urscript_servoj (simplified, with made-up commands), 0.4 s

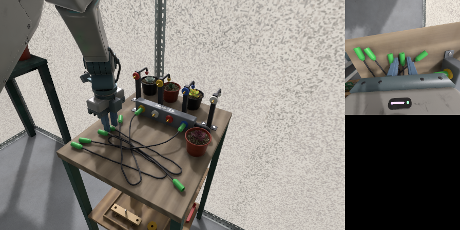R joints 3 49 16 94 -19 39 -50, 610 80 22, 1 0 -100, 95 -30 1, 23. Torso joints 541. Camera 136 -206 477, 78 14 -61, 22 -97 6
servoj([0.0515, 0.8605, 0.2793, 1.6362, -0.3325, 0.6846, -0.8709])
rq_move(202)
set_torso([0.541])

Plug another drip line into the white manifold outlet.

servoj([0.0478, 0.8802, 0.2738, 1.6336, -0.3412, 0.6692, -0.8725])
